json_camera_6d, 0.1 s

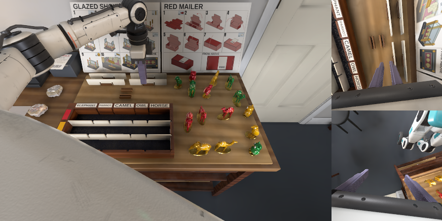R 456 179 208, 0 61 80, -89 -37 28, 128. L -93 -135 663, 0 62 79, 0 -79 62, 20. Base. Head 27 53. Camera 520, 0 -61 -80
{"right": {"position": [0.456, 0.179, 0.208], "rotation": [-0.460, 0.706, -0.538, -0.888, -0.365, 0.280], "gripper": 0.128}, "left": {"position": [-0.093, -0.135, 0.663], "rotation": [-1.000, 0.002, -0.001, -0.002, -0.787, 0.617], "gripper": 0.020}, "base": [0.000, 0.000, 0.000], "head": [0.478, 0.919]}

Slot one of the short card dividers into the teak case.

{"right": {"position": [0.456, 0.179, 0.209], "rotation": [-0.460, 0.706, -0.538, -0.888, -0.366, 0.279], "gripper": 0.128}, "left": {"position": [-0.083, -0.155, 0.685], "rotation": [-1.000, 0.003, -0.002, -0.004, -0.796, 0.606], "gripper": 0.020}, "base": [0.000, 0.000, 0.000], "head": [0.478, 0.919]}
